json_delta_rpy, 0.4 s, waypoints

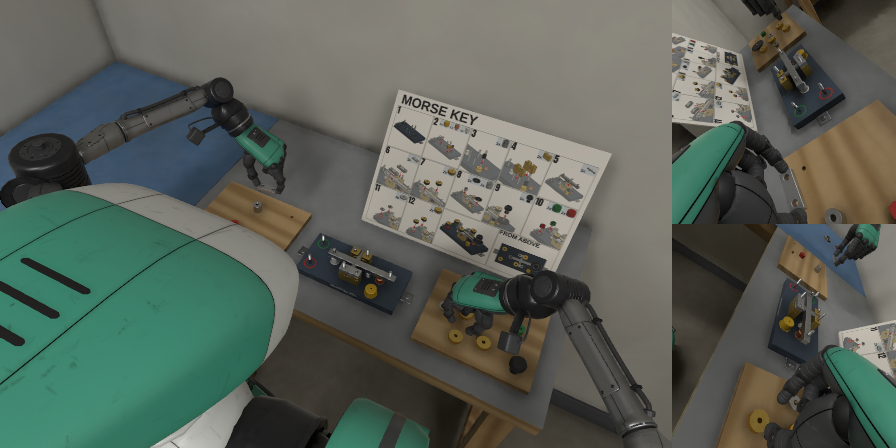R 431 -240 77, 0 0 -100, 23 97 0, 10, tips 16 29 124, 15 65 125, 6 43 74, -10 40 66, -21 39 59. L 555 240 97, 0 0 -100, -2 100 0, 24, tips 15 -20 124, 15 -74 125, 6 -45 63, -11 -43 56, -22 -42 50. Base. Camera -45 -220 849, 58 28 -77, 44 -90 1

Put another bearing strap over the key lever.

{"right": {"position": {"x": 0.0, "y": -0.1, "z": 0.3}, "thumb": {"thumb_x": -0.2, "thumb_y": -0.2, "thumb_z": 0.0}, "index": {"index_x": -0.1, "index_y": -0.4, "index_z": -0.4}, "middle": {"middle_x": -0.1, "middle_y": 0.1, "middle_z": 0.2}, "ring": {"ring_x": -0.1, "ring_y": 0.1, "ring_z": -0.8}, "little": {"little_x": 0.3, "little_y": -0.2, "little_z": -0.5}}, "left": {"position": {"x": -29.9, "y": -161.3, "z": 4.4}, "rotation": {"roll": -0.4, "pitch": 0.0, "yaw": -1.9}, "grip": 0.10, "thumb": {"thumb_x": 0.9, "thumb_y": -10.8, "thumb_z": -1.7}, "index": {"index_x": 1.3, "index_y": 9.7, "index_z": -1.8}, "middle": {"middle_x": 0.0, "middle_y": 0.0, "middle_z": -0.1}, "ring": {"ring_x": -0.2, "ring_y": -0.2, "ring_z": -0.2}, "little": {"little_x": 0.5, "little_y": 0.0, "little_z": -0.1}}, "base": {"forward": 0.1, "left": 0.2, "turn_left": 0.0}}
